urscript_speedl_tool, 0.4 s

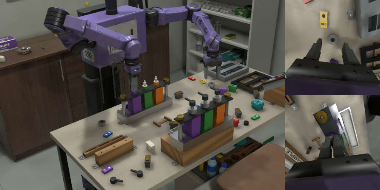R -78 761 1501, 0 100 0, -39 0 92, 12. L 349 864 1808, 0 100 0, 99 0 13, 58. Base. Camera 926, -2 47 88, 100 5 0

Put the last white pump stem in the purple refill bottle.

speedl(in_tool([0.000, 0.000, 0.000, 0.00, 0.00, 0.00]), a=5) # right
rq_move(255) # right
speedl(in_tool([0.000, 0.003, 0.050, 0.00, 0.00, 0.00]), a=5) # left
rq_move(99) # left
set_base([0.000, 0.000, 0.000])
